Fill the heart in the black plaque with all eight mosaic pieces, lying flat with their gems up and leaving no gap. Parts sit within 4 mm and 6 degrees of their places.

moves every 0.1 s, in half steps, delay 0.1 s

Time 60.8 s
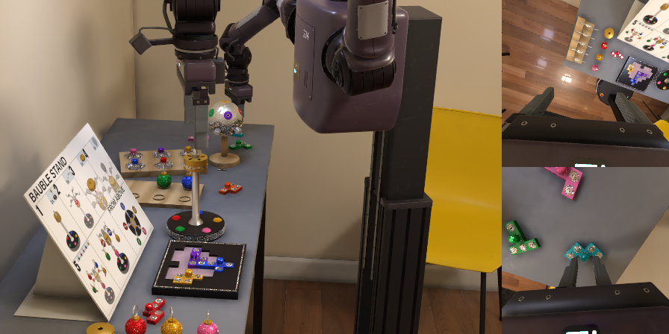C522 R496717883500600500459500591027e529607827 L484614566500600500480500598110e554546595

hold
hold
R501498497
R500498496
R502498495
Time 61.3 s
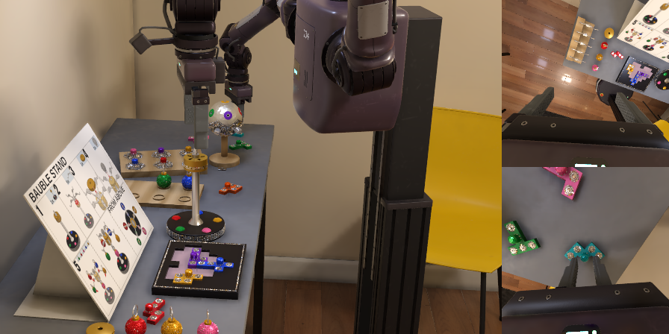C522 R495717883500600500459500591027e529607827 L484614566500600500480500598110e554546595

hold
hold
hold
R499508498501500502500
R499518498
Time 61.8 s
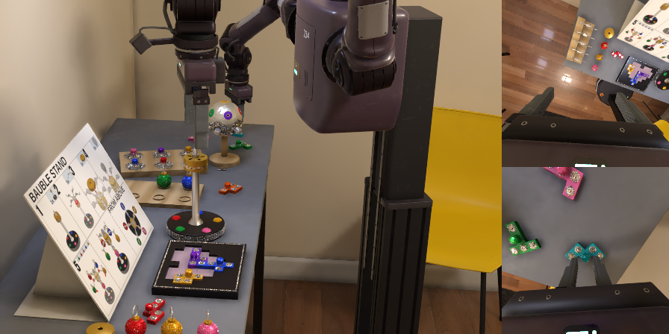C522 R495718883500600500459500591027e529607827 L484614566500600500480500598110e554546595

R501520497
R504514498
R502506499
R502500499
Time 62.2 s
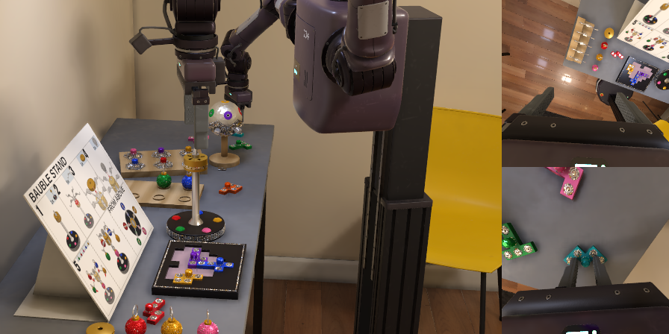C522 R495722883500600500459500591027e527607827 L484614566500600500480500598110e554546595

hold
hold
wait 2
R501498497500500500474
hold
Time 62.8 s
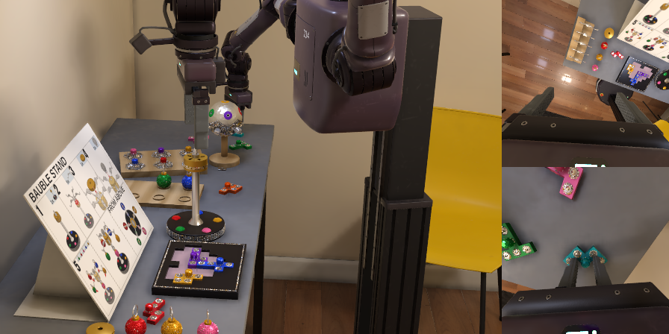C522 R495722883500600500459500591027e527607827 L484614566500600500480500598110e554546595

hold
hold
hold
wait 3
R504472498
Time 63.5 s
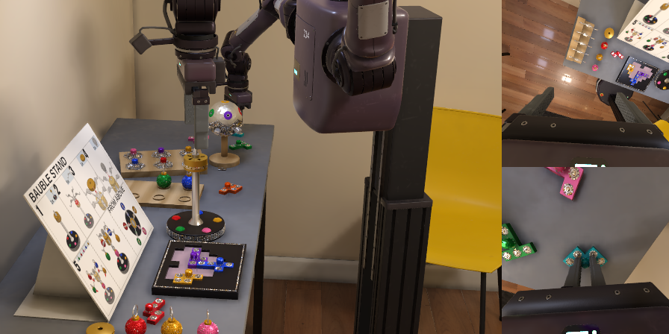C522 R495722883500600500459500591014e527607827 L484614566500600500480500598110e554546595

R498448490e531478506
R474440457e539476505
R451440423
R434450405500496500500
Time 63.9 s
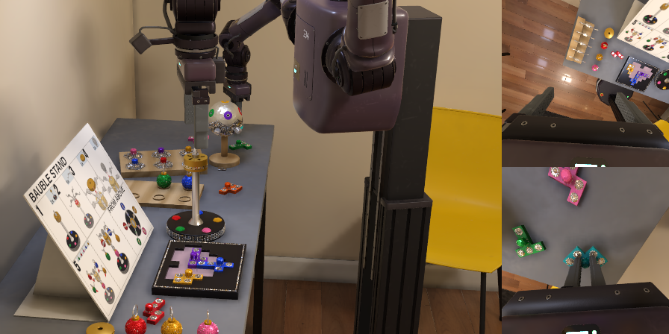C522 R491712877499600500459499591014e536603828 L484614566500600500480500598110e554546595

R431464397500492500500
R427474394498492501500
R428478396497492499500
R430480396497492499500
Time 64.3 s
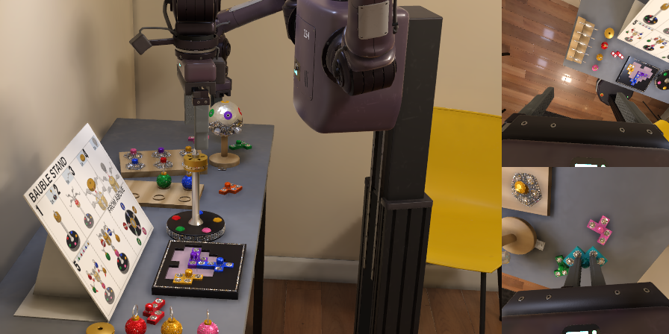C522 R473703851500600500454500589014e536602828 L484614566500600500480500598110e554546595

R429482394500492500500
R429482394500492500500
R431482393500490500500
R431484393500490500500
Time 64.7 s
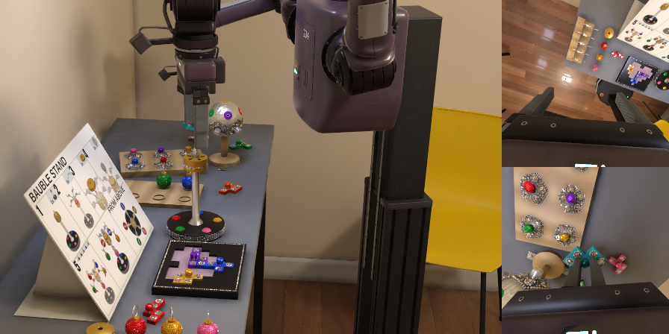C522 R459700831500600500449500586014e526604827 L484614566500600500480500598110e554546595

R433484392498492501500
R436484390498492501500
R442482388500492500500
R447480386500492500500e421502469
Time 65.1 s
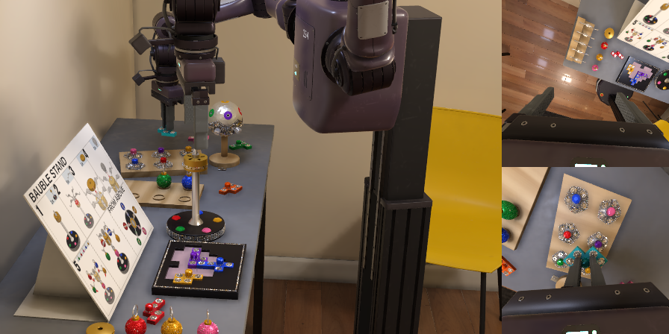C522 R442696803500600500442500582014e510607822 L484614566500600500480500598110e554546595

R454478382500492500500e422496462
R463474381501490502500e425496459
R474474378500490500500e430492455
R483472377498492501500e432476449 Le496500500
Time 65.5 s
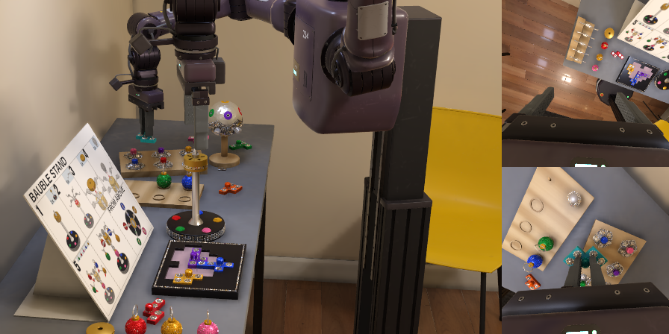C522 R434692780500600500437500578014e494605814 L484614566500600500480500598110e554546595

R493470376498492501500e436458443
R505466378500492500500e441444441
R514466378500492500500e443442431
R525466379500490500500e451444430
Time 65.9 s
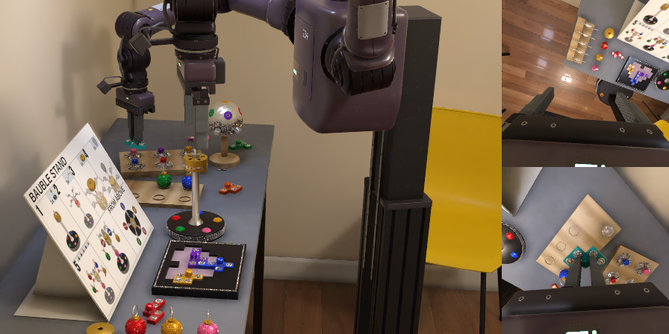C522 R433684749500600500432499573014e481594801 L484614566500600500480500598110e554546595

R536464383498490501500e461450432
R547462389498494501500e470452432
R557462392499496498500e471462430
R565462395e475464428
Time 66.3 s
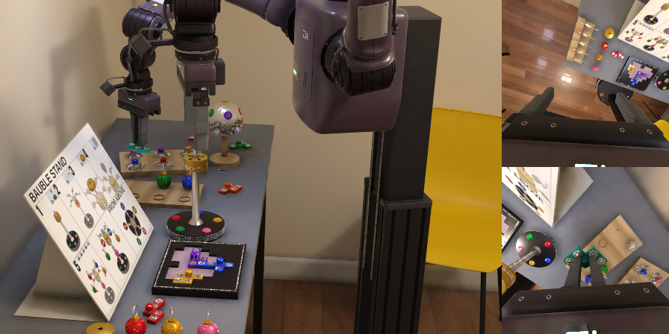C522 R441677726499600501429499570014e474583786 L484614566500600500480500598110e554546595

R568464398e481462427
R572470400e483472427
R576474401e488470418
R577482402e492470407
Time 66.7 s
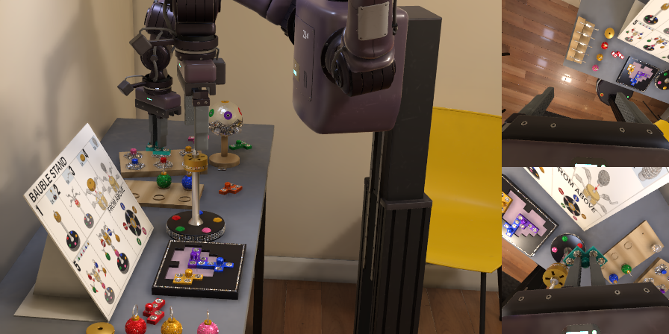C522 R457670703500600501428499570014e471575769 L484614566500600500480500598110e554546595

R577494402e492484403
R574512401
R572534405
R564560417
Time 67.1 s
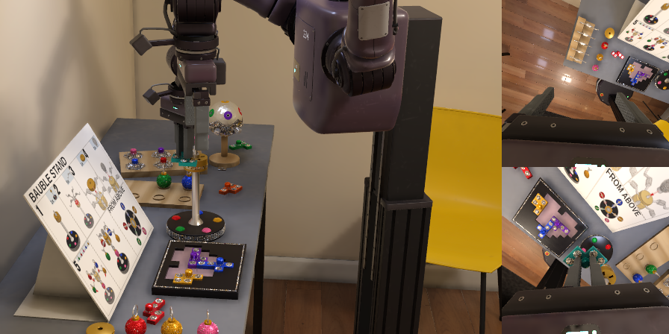C522 R473671680500600501428499570014e469576746 L484614566500600500480500598110e554546595

R556582429
R543600448
R528612466
R516612482
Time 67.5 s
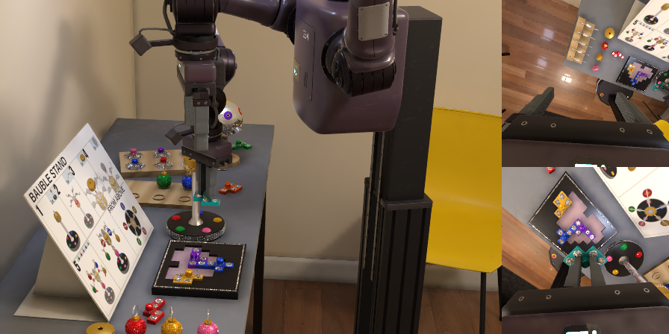C522 R485694665500600501428500570014e469590728 L484614565500600500480500598110e554546595

R508602492
R502574499
R501544502
R500518504
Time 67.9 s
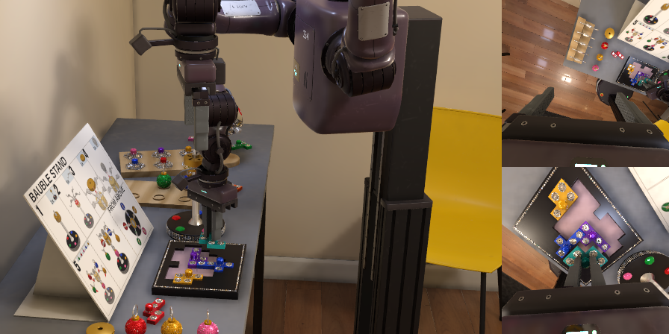C522 R486711663500600501428500570014e470601723 L484614566500600500480500598110e554546595

R502504504
hold
hold
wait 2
R500498504
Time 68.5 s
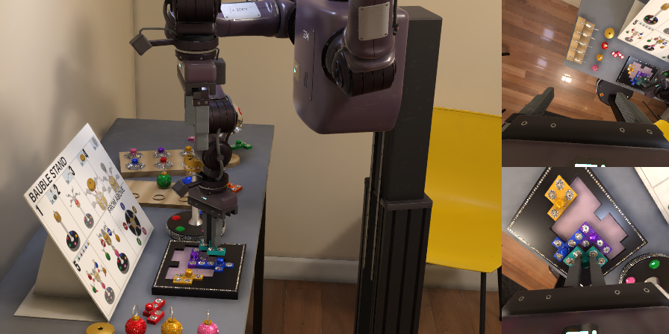C522 R486712663500600500428500569014e470601723 L484614566500600500480500598110e554546595

R501498506
hold
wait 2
R501500502
R502504504
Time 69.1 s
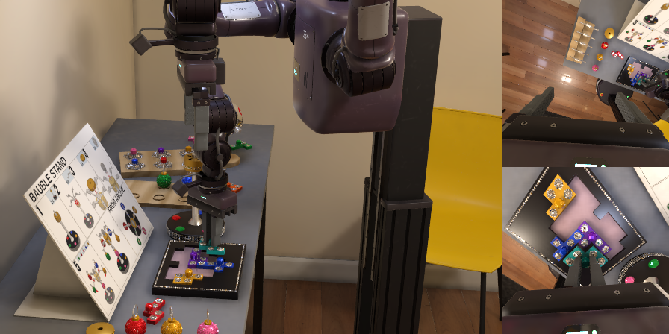C522 R486712664500600500428500569014e469601723 L484614566500600500480500598110e554546595

R503510503
R503510503
R503510501
R501510502
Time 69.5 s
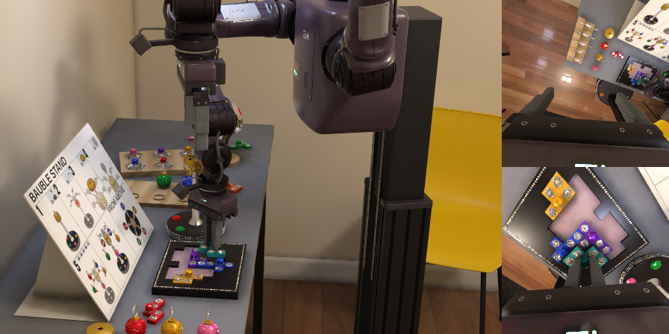C522 R487715664500600500428500569014e470603722 L484614566500600500480500598110e554546595

R501510502
R501508502
R503508501
R503510503
